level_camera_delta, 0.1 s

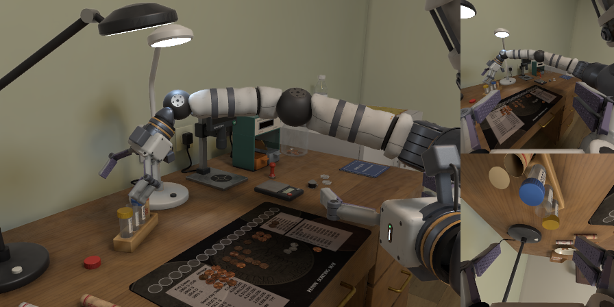R -245 335 846, -55 72 -42, 72 15 -67, 120. L 183 196 483, -11 7 99, 99 -2 11, 120. Camera 474, 0 29 96, 100 0 0

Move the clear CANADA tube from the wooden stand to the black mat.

R519503520489495492501 L500500500500500500500
